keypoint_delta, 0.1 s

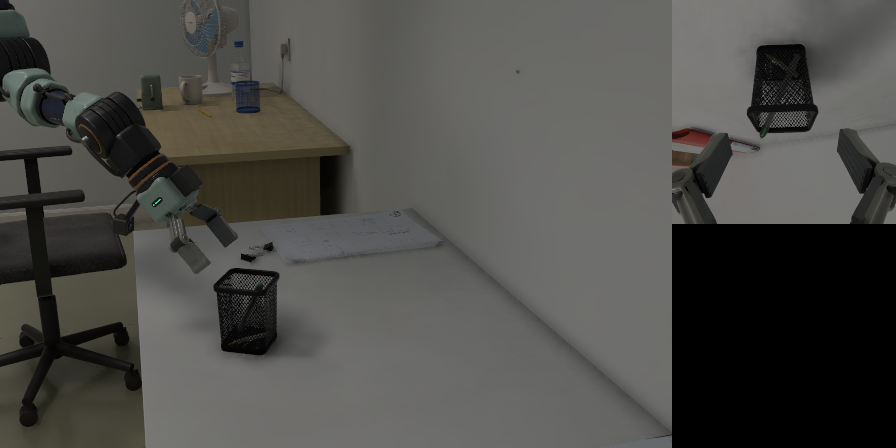R -167 404 1077, 62 77 -15, 23 0 97, 96. Base. Camera 536, 0 32 95, 100 1 0

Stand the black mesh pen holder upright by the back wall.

R504505499500499500500499500
